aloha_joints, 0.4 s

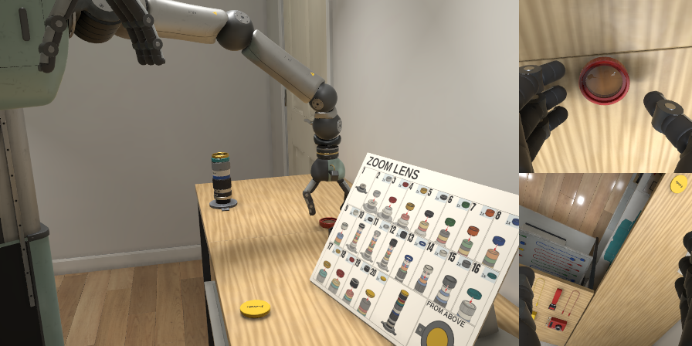R joints 135 -1 -115 82 -71 48 81, 514 45 1348, 0 0 -100, 0 100 0, 126, tips 0 -75 145, 23 74 147, 0 74 147, -23 74 147. L joints 26 85 -74 58 -45 19 121, 250 764 899, 0 0 -100, -63 -77 0, 69, tips 0 44 145, 23 -43 147, 0 -43 146, -23 -43 146. Torso joints 921. Base. Camera 1231 -270 1363, -75 61 -24, 64 77 -5
[0.453, 1.483, -1.296, 1.004, -0.780, 0.336, 2.105, 0.55, 0.000, 0.044, 0.145, 0.023, -0.043, 0.147, 0.000, -0.043, 0.146, -0.023, -0.043, 0.146, 2.355, -0.026, -2.014, 1.426, -1.240, 0.840, 1.416, 1.00, 0.000, -0.075, 0.145, 0.023, 0.074, 0.147, 0.000, 0.074, 0.147, -0.023, 0.074, 0.147, 0.921, 0.000, 0.000, 0.000]

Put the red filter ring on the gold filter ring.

[0.433, 1.398, -1.304, 0.894, -0.753, 0.355, 2.077, 0.48, 0.000, 0.037, 0.144, 0.023, -0.039, 0.147, 0.000, -0.038, 0.146, -0.023, -0.039, 0.146, 2.355, -0.024, -2.013, 1.430, -1.240, 0.838, 1.418, 1.00, 0.000, -0.075, 0.145, 0.023, 0.074, 0.147, 0.000, 0.074, 0.147, -0.023, 0.074, 0.147, 0.921, 0.000, 0.000, 0.000]
